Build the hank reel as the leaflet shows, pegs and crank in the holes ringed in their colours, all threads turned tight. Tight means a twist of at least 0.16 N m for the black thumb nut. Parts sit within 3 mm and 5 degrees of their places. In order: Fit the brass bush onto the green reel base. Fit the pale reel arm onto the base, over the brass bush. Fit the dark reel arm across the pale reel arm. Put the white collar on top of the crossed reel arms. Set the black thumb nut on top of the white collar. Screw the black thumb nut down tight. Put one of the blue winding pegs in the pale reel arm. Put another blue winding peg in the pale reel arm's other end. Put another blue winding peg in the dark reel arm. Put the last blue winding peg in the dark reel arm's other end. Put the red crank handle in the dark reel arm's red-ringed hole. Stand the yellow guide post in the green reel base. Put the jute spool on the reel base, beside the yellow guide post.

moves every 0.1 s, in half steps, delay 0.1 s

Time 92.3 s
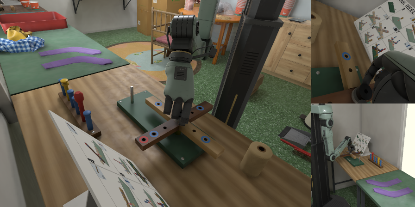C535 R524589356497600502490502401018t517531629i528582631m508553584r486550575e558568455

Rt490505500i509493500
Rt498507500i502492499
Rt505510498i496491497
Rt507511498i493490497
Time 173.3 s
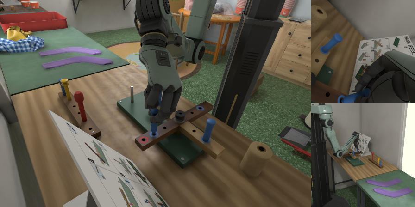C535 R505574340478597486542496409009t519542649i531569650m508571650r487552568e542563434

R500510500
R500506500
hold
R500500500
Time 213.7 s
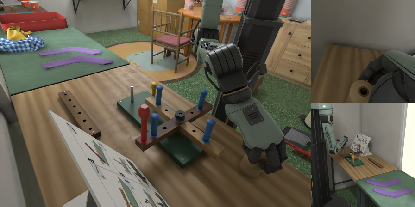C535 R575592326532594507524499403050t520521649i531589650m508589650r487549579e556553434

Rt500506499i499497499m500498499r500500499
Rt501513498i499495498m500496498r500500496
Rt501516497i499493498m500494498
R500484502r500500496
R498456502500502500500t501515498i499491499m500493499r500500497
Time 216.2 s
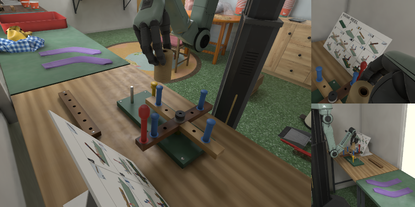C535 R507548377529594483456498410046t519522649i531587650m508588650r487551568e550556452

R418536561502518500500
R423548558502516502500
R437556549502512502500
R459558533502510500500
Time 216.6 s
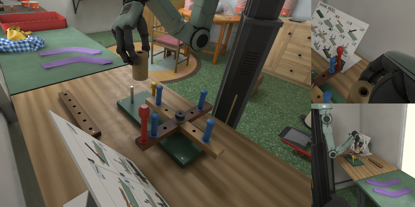C535 R490556390527594480445498417046t519522649i531587650m508588650r487551568e551556456

R478546516
R491522506502502502500
R498506502
hold
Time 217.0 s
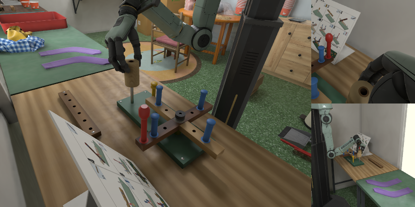C535 R484565395526594479441498419046t519522649i531587650m508588650r487551568e554556457

hold
R500500498502500502500
R498502498504500503500
R498506500
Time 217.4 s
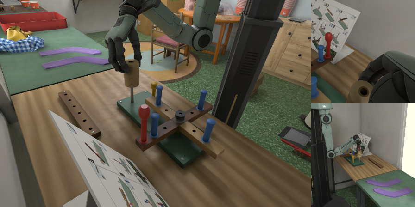C535 R484565395525595480441498419046t519522649i531587650m508588650r487551568e554556457

R500510500
R502514500
R500516500
R500526500
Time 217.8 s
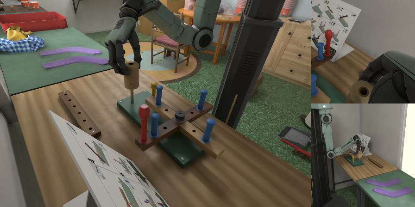C535 R484568395525595481441499419046t519522649i531587650m508588650r487551568e555556458

R500534500
R500540500
R500540502
R500540502
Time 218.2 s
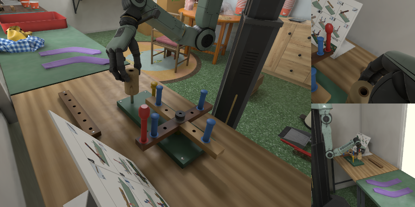C535 R484575395525595481441499419046t519522649i531587650m508588650r487551568e558556459

R500540500t502516498i500492499m499493498r500501499
R502538500
R502534500
R500520500
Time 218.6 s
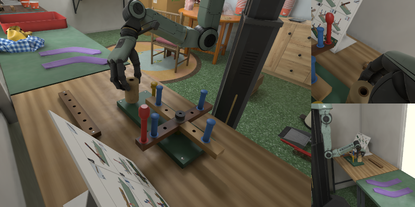C535 R484584395525595481441499419046t520522649i531587650m508588650r487552567e561556460

hold
hold
R500500500t501512498i499494499m500495498
Rt500504500i500498500m500498500
Rt500499500i500501500m500501500
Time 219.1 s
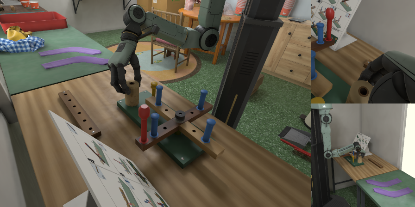C535 R484587395524595481441499419047t520522649i531588650m507588650r487552567e562556460

hold
Ri500501500m500501500
Rt500499500i500501500m500501500
Rt500497500i500503500m500503500
Rt500494500i500507500m500506500r500498504
Rt500493500i500509500m500509500r500497507
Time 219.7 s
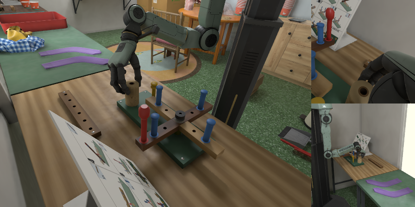C535 R484587395524595481441499419054t520519649i531591650m508591650r487552567e562556460

Rt500496500r500498509
Rr500499507
Rr500500505
Rm501500500r500500503
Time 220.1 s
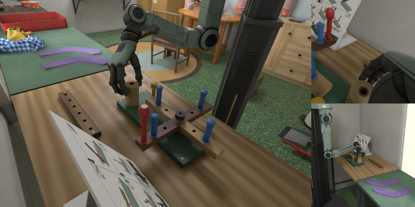C535 R484587395524595481441499419067t520513649i531599650m508599650r487549577e562556460

hold
hold
R495478505t500496500i499503500m500504500
R492456511t500493500i499507500m500507500
R499442514t500491500i500508500m500509500r500499501
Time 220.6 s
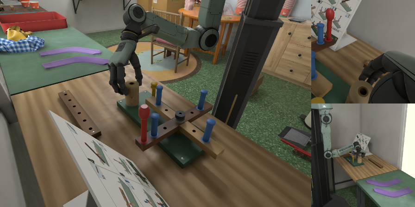C535 R483585395524595481441499419068t520513649i531600650m508600650r487549579e561556460

R515438519
R539430528
R556426534
R551432529
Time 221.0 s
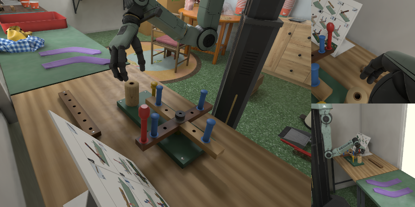C535 R487571400524595480441498419084t520504649i531607650m509608650r487548580e561556460

R536446522
R518470510
hold
hold
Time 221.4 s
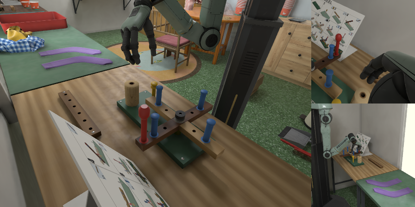C535 R495559405523595481441498419085t520504649i531607650m509608650r487548580e563556460

hold
hold
hold
hold
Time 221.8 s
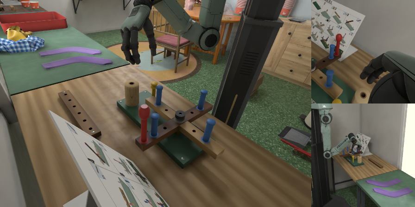C535 R495559404524595481441499419085t520504649i531607650m509608650r487548580e563556460

hold
hold
hold
hold
